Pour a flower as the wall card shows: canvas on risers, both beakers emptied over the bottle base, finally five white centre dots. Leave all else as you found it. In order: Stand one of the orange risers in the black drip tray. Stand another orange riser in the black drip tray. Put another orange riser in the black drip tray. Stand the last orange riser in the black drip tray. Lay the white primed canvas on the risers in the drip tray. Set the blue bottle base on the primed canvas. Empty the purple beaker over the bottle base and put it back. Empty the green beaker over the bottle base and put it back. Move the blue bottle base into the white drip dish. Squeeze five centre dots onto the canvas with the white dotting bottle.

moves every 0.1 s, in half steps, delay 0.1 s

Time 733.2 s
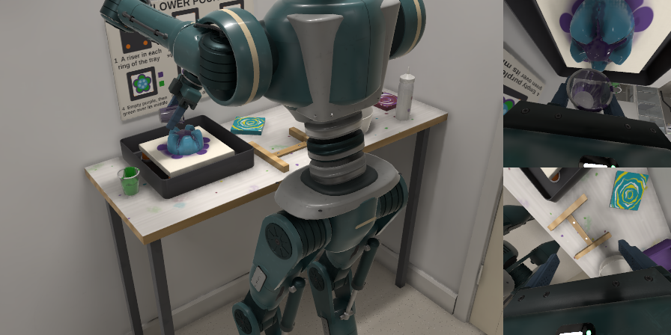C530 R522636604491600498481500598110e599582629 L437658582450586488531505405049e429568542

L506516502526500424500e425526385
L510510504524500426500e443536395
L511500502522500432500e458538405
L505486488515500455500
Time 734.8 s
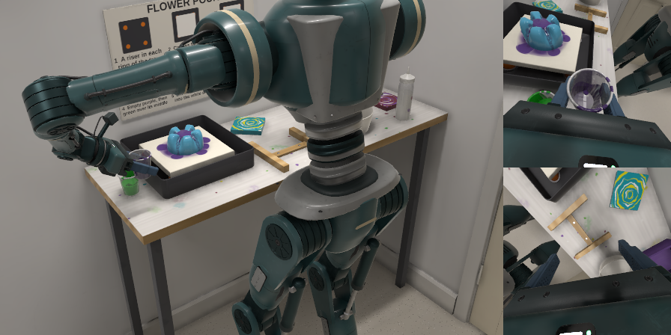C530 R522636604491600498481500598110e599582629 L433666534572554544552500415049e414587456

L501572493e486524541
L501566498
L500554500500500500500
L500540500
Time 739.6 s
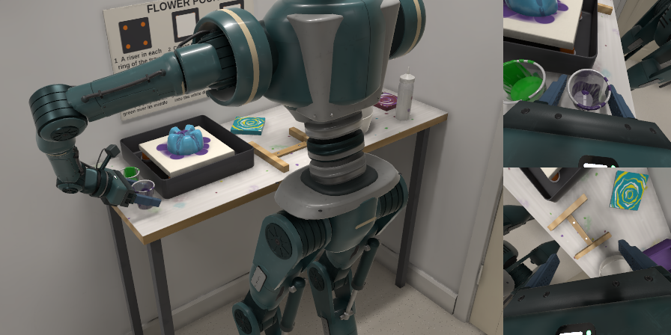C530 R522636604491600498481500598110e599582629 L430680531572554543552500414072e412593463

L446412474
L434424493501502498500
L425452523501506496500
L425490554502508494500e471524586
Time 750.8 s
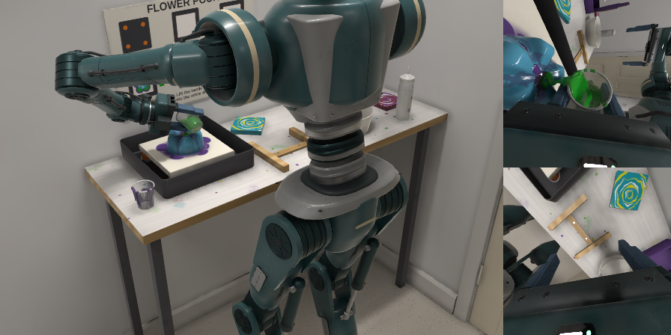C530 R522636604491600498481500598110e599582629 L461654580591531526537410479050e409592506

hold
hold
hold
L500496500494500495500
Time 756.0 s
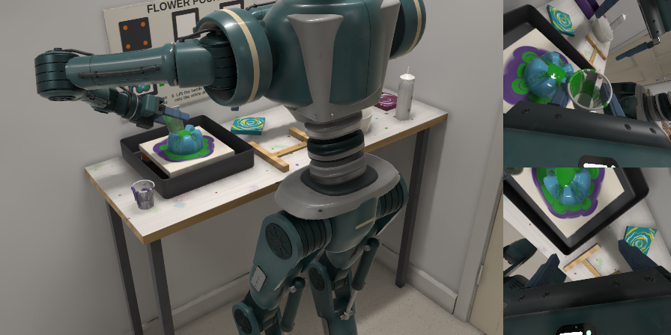C530 R475648592490599498484500599110e548589625 L444652569579549536559454433050e406586485

R383528473500502503500 L403536429555530529500
R386526473 L413538430554530526500
R408522478502502501500 L433534440541524520500
R434514485502502501500 L451532453529516512500e505510485
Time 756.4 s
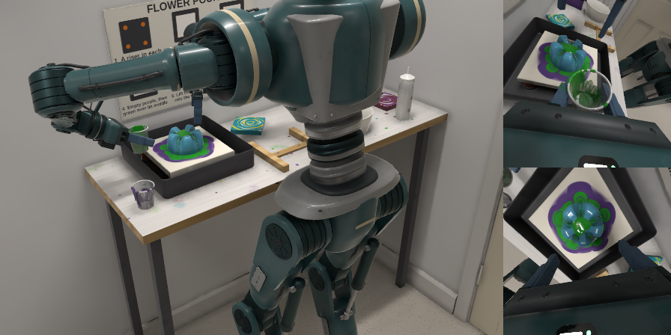C530 R454653586490599498485501599110e532592616 L427658556578549539549490414050e407589477

R466508494 L471544467e502514504
L483560474504502501500e501524517
L492570485
L497572495
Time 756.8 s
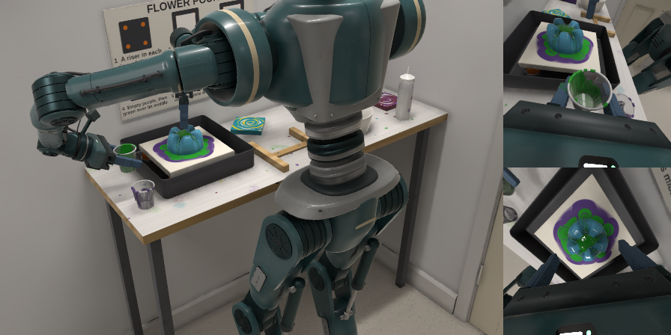C530 R447654585489599498486500599110e524593609 L421669549578548540545500411050e408593477

L502564501
L500552503
L500538500
L500526500
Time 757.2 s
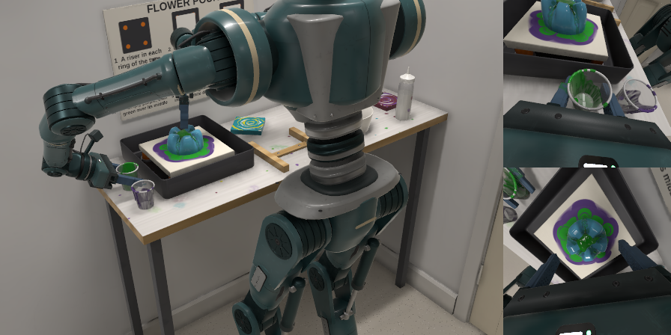C530 R447654585489599499486500599110e525593609 L421682549578548540545500411050e409601484

L500514500500500503500
L499504502500500503522
hold
L500500500
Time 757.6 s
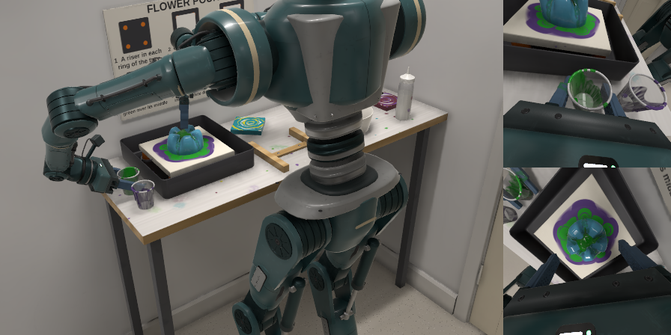C530 R447654585489599499486500599110e525593609 L421684549578549540545500411057e410603485

hold
hold
hold
hold
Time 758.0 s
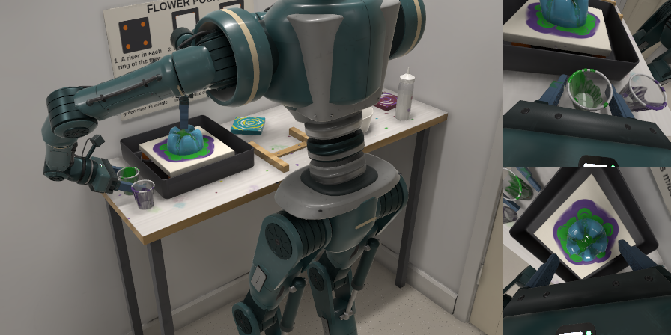C530 R447654585489599499486500599110e525593609 L421684549578549540545500411072e410603485

hold
hold
hold
hold
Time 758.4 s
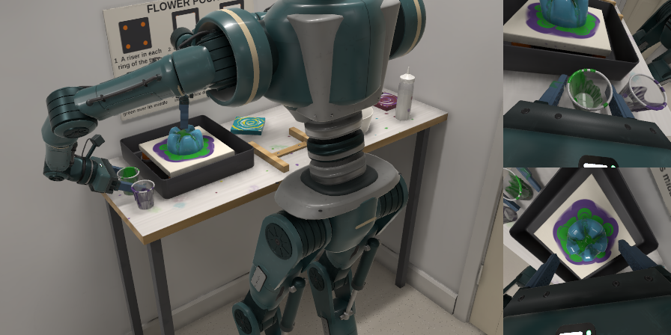C530 R447654585489599499486500599110e525593609 L421684549578549540545500411072e410603485

hold
hold
hold
hold
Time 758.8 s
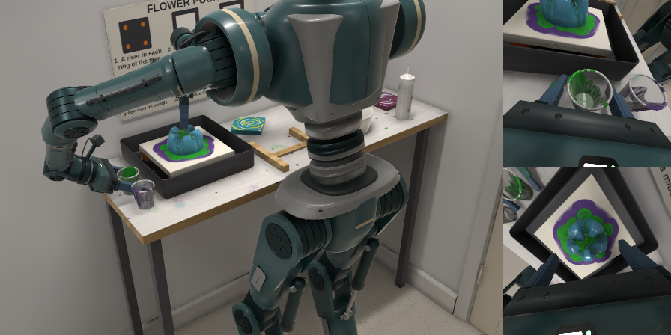C530 R447654585489599499486500599110e525593609 L421684549578549540545500411072e410603485

hold
hold
hold
hold
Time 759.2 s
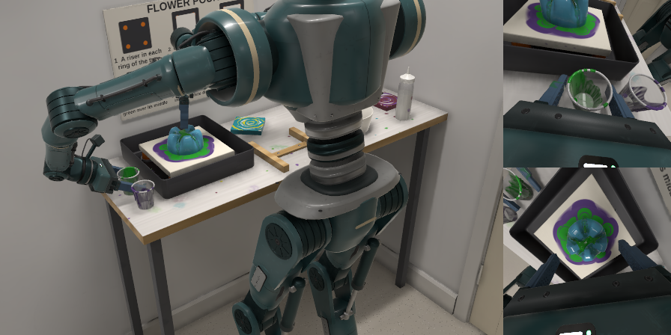C530 R447654585489599499486500599110e525593609 L421684549578549540545500411072e410603485

hold
hold
hold
hold
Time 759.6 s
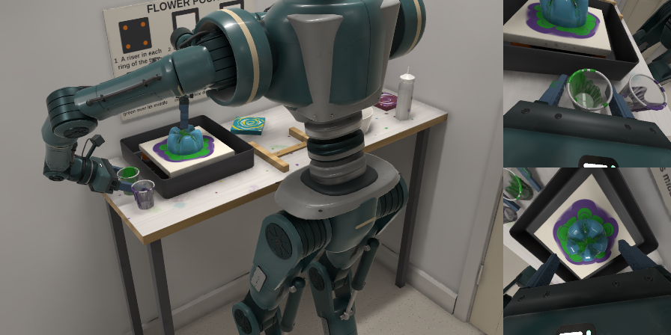C530 R447654585489599499486500599110e525593609 L421684549578549540545500411072e410603485

hold
hold
hold
hold
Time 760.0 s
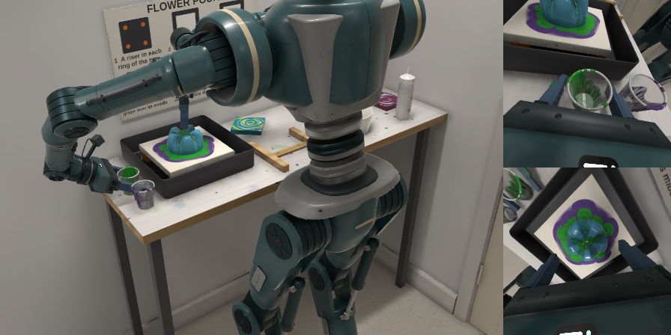C530 R447654585489599499486500599110e525593609 L421684549578549540545500411072e410603485

hold
hold
hold
hold
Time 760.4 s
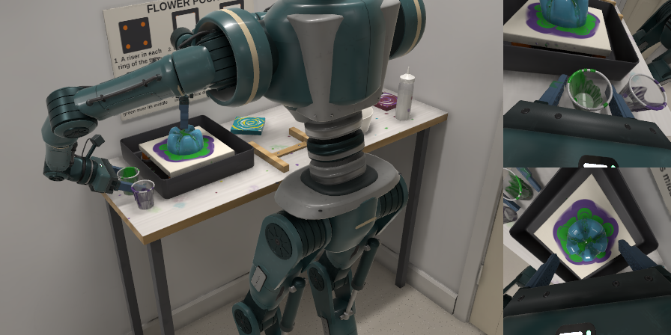C530 R447654585489599499486500599110e525593609 L421684549578549540545500411072e410603485

hold
hold
hold
hold
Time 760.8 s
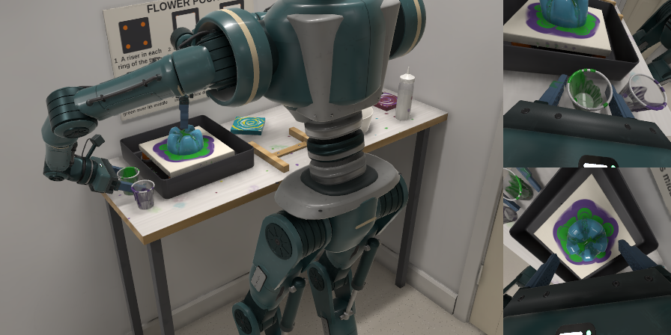C530 R447654585489599499486500599110e525593609 L421684549578549540545500411072e410603485

hold
hold
hold
hold
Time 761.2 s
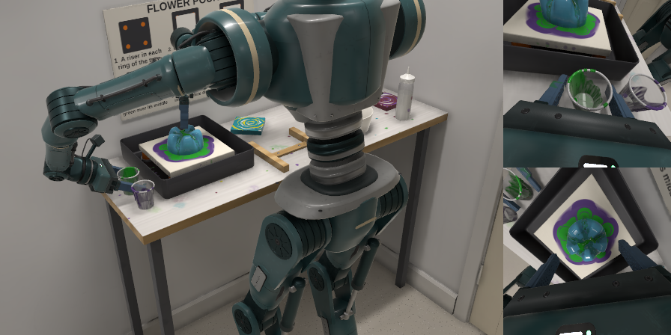C530 R447654585489599499486500599110e525593609 L421684549578549540545500411072e410603485

hold
hold
hold
hold
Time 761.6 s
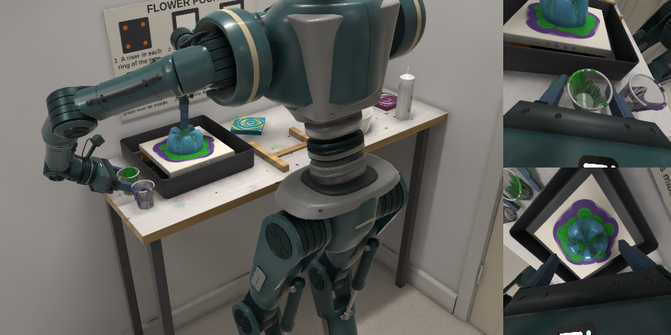C530 R447654585489599499486500599110e525593609 L421684549578549540545500411072e410603485

hold
hold
hold
hold
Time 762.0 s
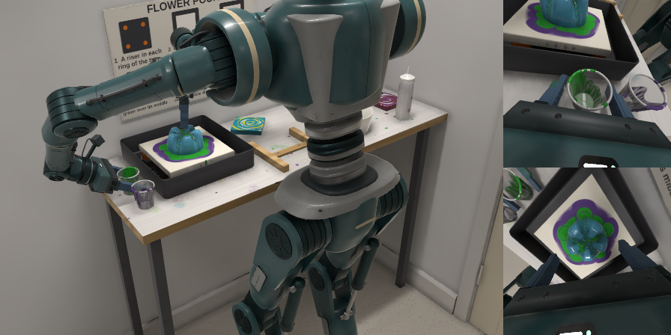C530 R447654585489599499486500599110e525593609 L421684549578549540545500411072e410603485

hold
hold
hold
hold
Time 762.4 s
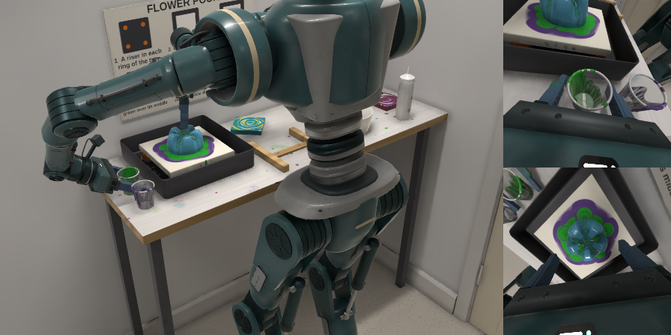C530 R447654585489599499486500599110e525593609 L421684549578549540545500411072e410603485

hold
hold
hold
hold
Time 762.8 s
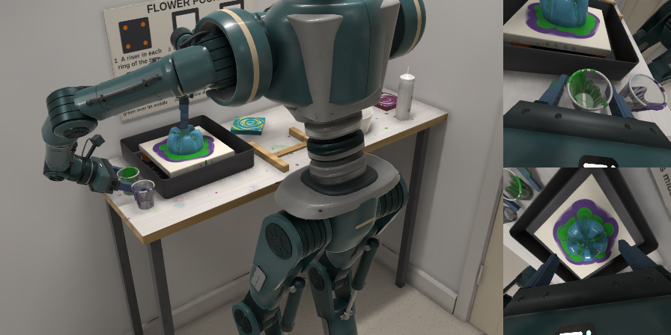C530 R447654585489599499486500599110e525593609 L421684549578549540545500411072e410603485

hold
hold
hold
hold
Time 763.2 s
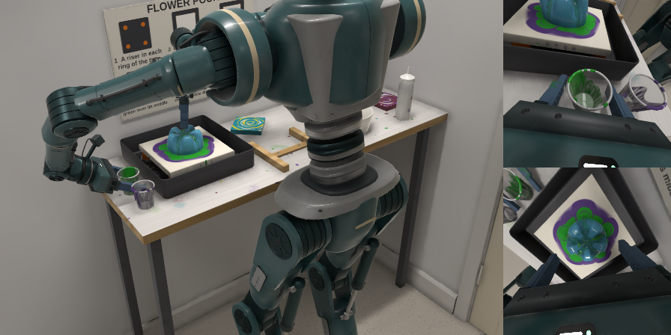C530 R447654585489599499486500599110e525593609 L421684549578549540545500411072e410603485

hold
R498524499
R497550497
R498564496
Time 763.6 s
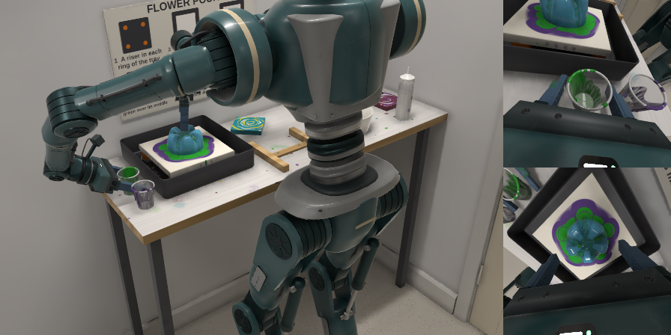C530 R447658585489599499486500599110e525594609 L421684549578549540545500411072e410603485

R498564496
R498550499
R500530500
R500514500
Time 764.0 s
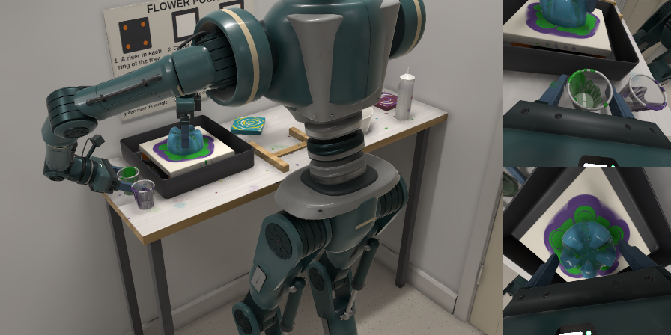C530 R447669584489599499486500599110e524601606 L421684549578549540545500411072e410603485

Re500498500
hold
hold
hold
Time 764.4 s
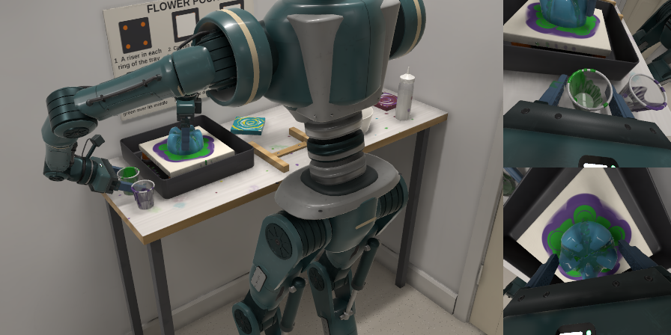C530 R447671584489599499486500599110e524602606 L421684549578549540545500411072e410603485

hold
R500498500
hold
hold
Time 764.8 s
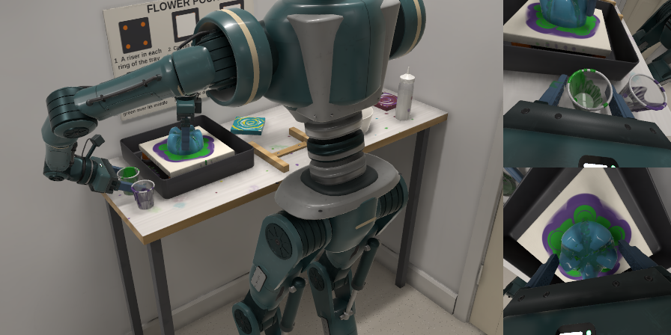C530 R447670584489599499486500599110e524601606 L421684549578549540545500411072e410603485

hold
hold
R500500500500500500497
hold
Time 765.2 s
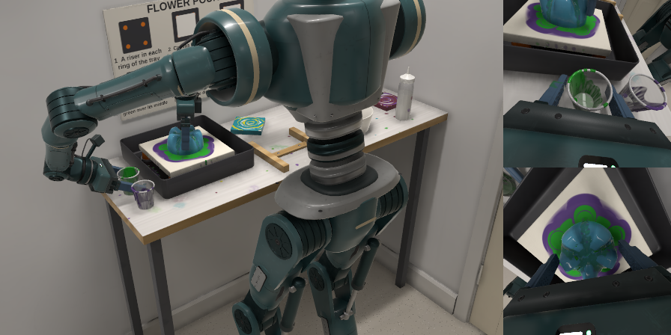C530 R447670584489599499486500599109e524601606 L421684549578549540545500411072e410603485

R500500500500500500497
hold
R500500500500500500497
hold
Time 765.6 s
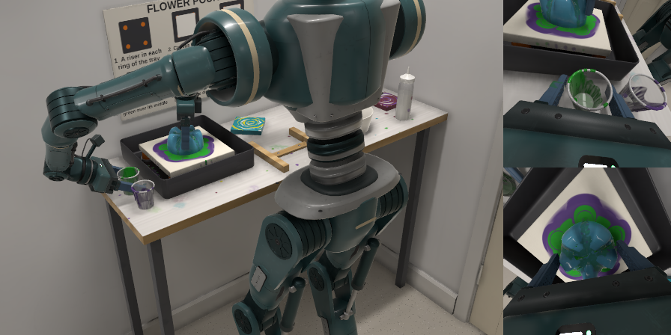C530 R447670584489599499486500599101e524601606 L421684549578549540545500411072e410603485

R500500500500500500497
hold
hold
hold
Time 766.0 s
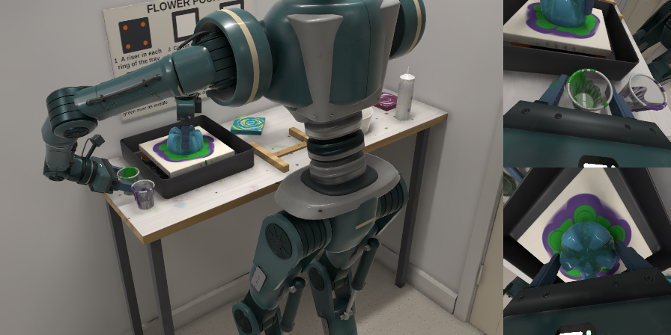C530 R447670584489599499486500599099e524601606 L421684549578549540545500411072e410603485

R500500500500500500497
R500500500500500500496
R500500500500500500508
hold
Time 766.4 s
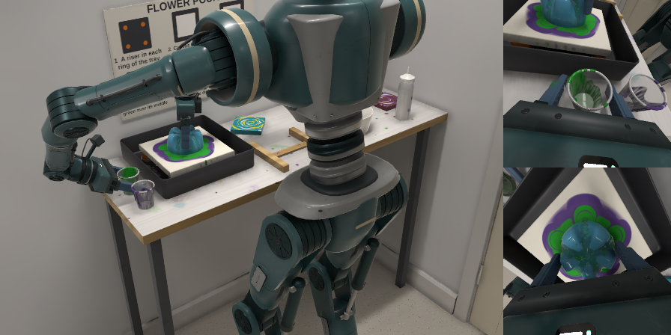C530 R447670584489599499486500599097e524601606 L421684549578549540545500411072e410603485

R500500500500500500508
hold
hold
hold
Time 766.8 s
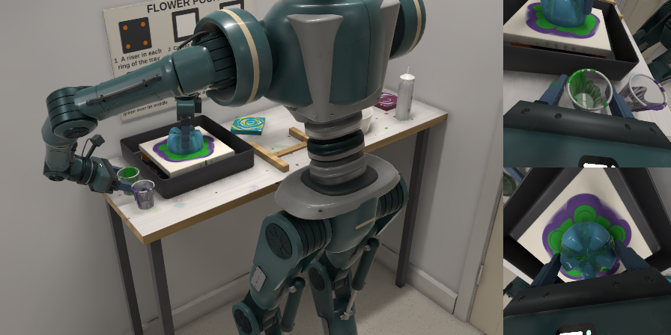C530 R447670584489599499486500599097e524601606 L421684549578549540545500411072e410603485

hold
hold
hold
hold
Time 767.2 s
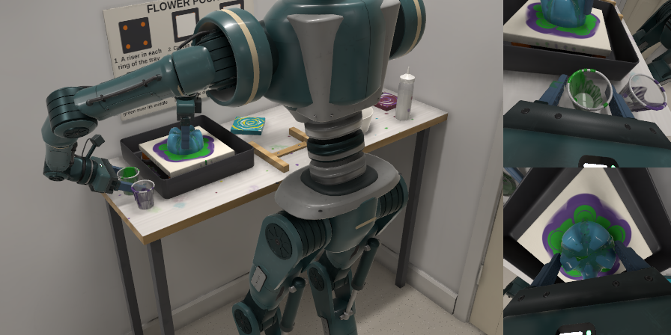C530 R447670584489599499486500599097e524601606 L421684549578549540545500411072e410603485

hold
hold
hold
hold
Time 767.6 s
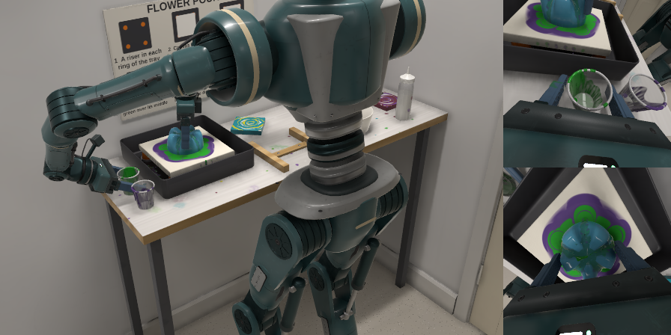C530 R447670584489599499486500599097e524601606 L421684549578549540545500411072e410603485

R500476500 L484488491
R504452501 L462472480
R523446507500504500500 L438454468
R549458513500506500500e540472545 L427440456e492470488
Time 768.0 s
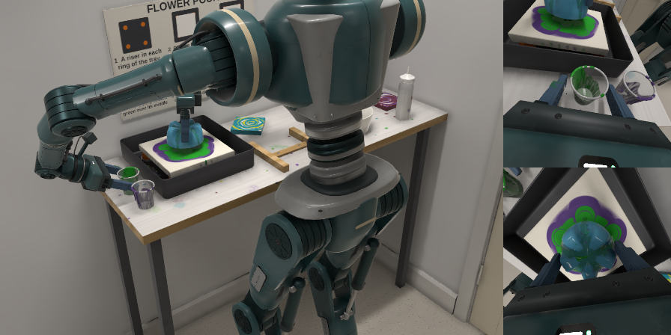C530 R447664584489599499486500599097e524599607 L415680546578549540545500411072e409602484

R581468525500508500500 L443428440e493460462
R606478536498510499500 L471424430e499450433
R618484541498510499500 L511428423e510446406
R620488545498508499500 L544432419e524450386
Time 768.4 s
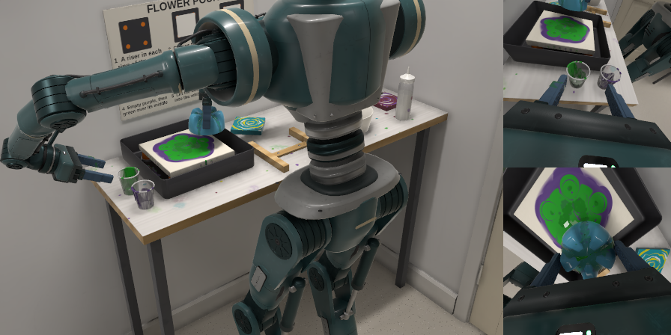C530 R466657591488599499493500600097e538594619 L405665533577549540546501411072e408594475

R618492547498508499500 L565440421
R618496547498508499500 L572446425
R618498549500508500500 L577448426
R618500549500508500500 L573450428
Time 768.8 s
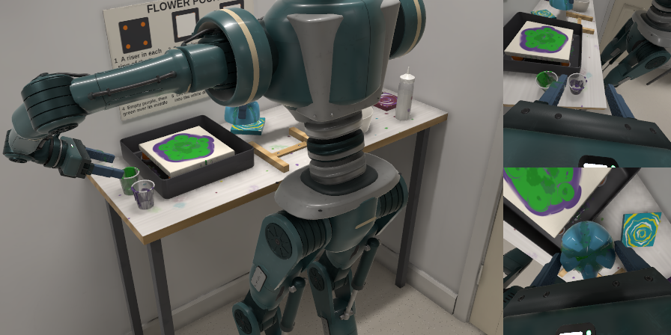C530 R491656601488599500498500600097e563592629 L419652516577549540546501411072e416584450

R617502548500508497500 L554458441
R616504550500506497500e630484490 L534468458e542492452
R616506550498506499500e626484477 L514482478
R616506550498508499500e628484465 L505494491
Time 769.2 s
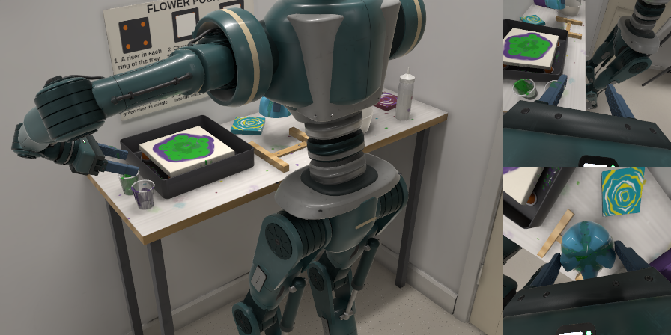C530 R516656612488599501504500600097e591590630 L429644505577549540546501411072e429580434

R616510550498508499500e623488453
R613512550500506500500e615488443
R614516551501506498500e603484439
R613520550501506498500
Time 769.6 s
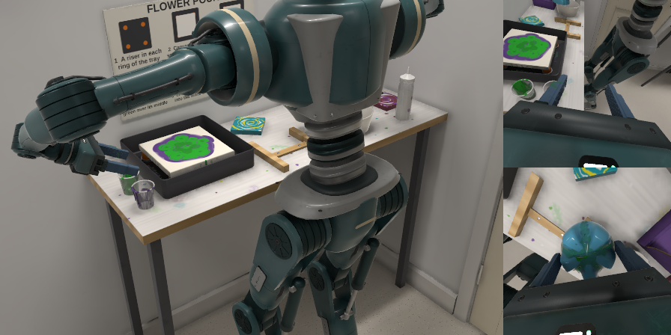C530 R544659624488599501509500600097e623586617 L430644504578549540545500411072e430580433

R610524553500506500500
R606528552498506499500
R584528546500506500500
R556524533
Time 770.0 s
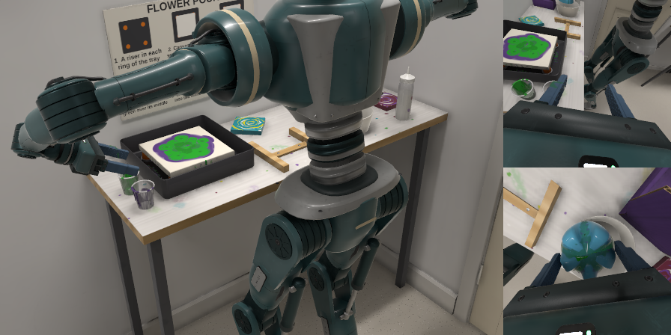C530 R566664635488599501514500599097e637584605 L430643504578549540545500411072e430580433

R530514518
hold
hold
hold
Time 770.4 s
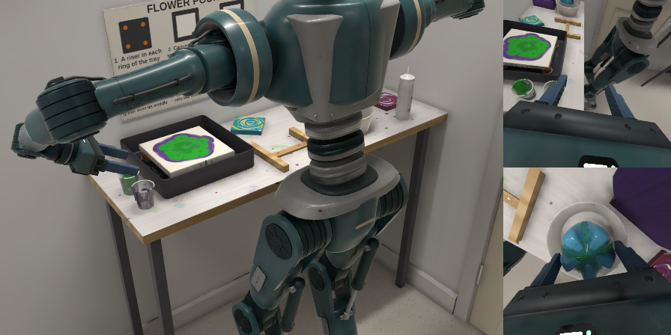C530 R569666637488599502514500599097e638583603 L430644504578549540545500411072e430580433

hold
hold
hold
hold
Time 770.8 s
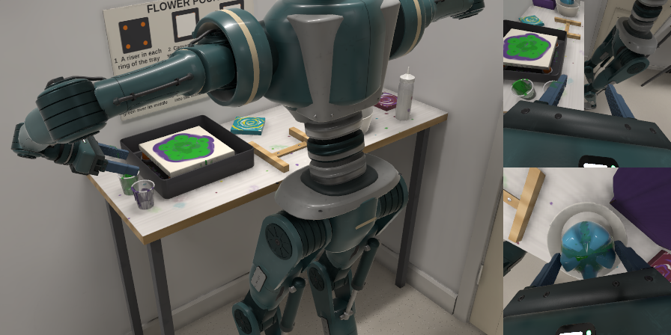C530 R569666637488599502514500599097e638583603 L430644505578549540545500411072e430580433

hold
hold
hold
hold
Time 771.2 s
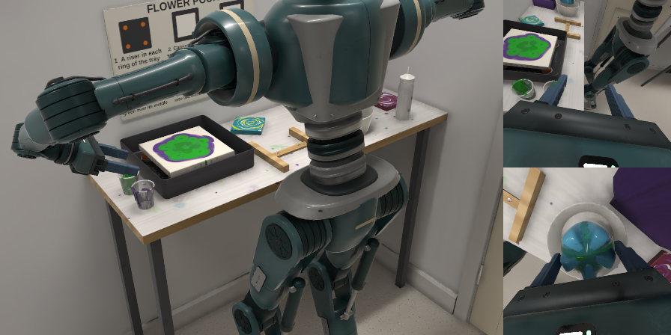C530 R569666637488599502514500599097e638583603 L430644505578549540545500411072e430580433

hold
hold
hold
hold
